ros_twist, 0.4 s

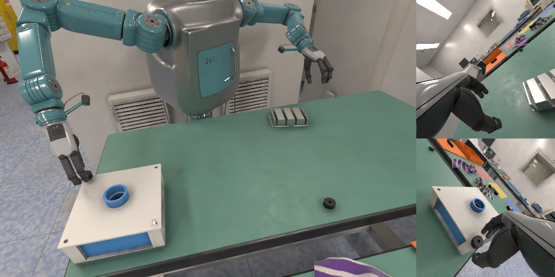R 245 -622 112, 0 1 -100, 95 -31 0, 46, tips 15 17 124, 24 78 125, 6 77 125. L 461 239 132, 32 -11 -94, -88 33 -34, 61, tips 15 -9 125, 21 -85 125, 4 -85 125. Base. Camera 819 -666 503, -62 53 -57, 69 72 -8

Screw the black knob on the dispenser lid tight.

right_twist: {linear: {x: 0.010, y: 0.013, z: -0.002}, angular: {x: 0.00, y: 0.00, z: 0.58}}
right_gripper: {position: 0.047}
right_thumb: {thumb_x: 0.003, thumb_y: 0.006, thumb_z: 0.000}
right_index: {index_x: 0.000, index_y: 0.000, index_z: 0.000}
right_middle: {middle_x: 0.002, middle_y: -0.002, middle_z: 0.000}
left_twist: {linear: {x: 0.000, y: 0.000, z: 0.000}, angular: {x: 0.00, y: 0.00, z: 0.00}}
left_gripper: {position: 0.061}
left_thumb: {thumb_x: 0.000, thumb_y: 0.000, thumb_z: 0.000}
left_index: {index_x: 0.000, index_y: 0.000, index_z: 0.000}
left_middle: {middle_x: 0.000, middle_y: 0.000, middle_z: 0.000}
cmd_vel: {linear: {x: 0.000, y: 0.000}, angular: {z: 0.000}}
